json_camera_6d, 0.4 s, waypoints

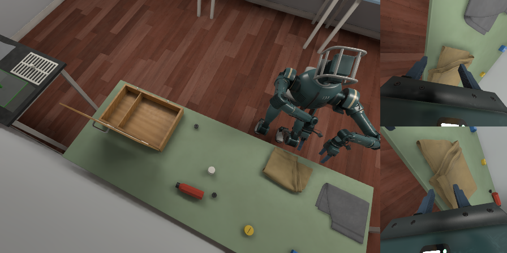R 772 152 1399, -25 94 25, -55 8 -83, 46. L 888 207 1335, -25 74 62, -38 52 -77, 77. Base. Camera 2235, -1 -40 -91
{"right": {"position": [0.772, 0.152, 1.399], "rotation": [0.795, 0.346, -0.499, -0.554, 0.076, -0.829], "gripper": 0.046}, "left": {"position": [0.888, 0.207, 1.335], "rotation": [0.890, 0.431, -0.147, -0.377, 0.517, -0.769], "gripper": 0.077}, "base": [0.000, 0.000, 0.000]}

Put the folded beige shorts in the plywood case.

{"right": {"position": [0.747, 0.140, 1.382], "rotation": [0.755, 0.341, -0.560, -0.631, 0.148, -0.761], "gripper": 0.050}, "left": {"position": [0.887, 0.207, 1.335], "rotation": [0.890, 0.431, -0.148, -0.377, 0.516, -0.769], "gripper": 0.077}, "base": [0.000, 0.000, 0.000]}
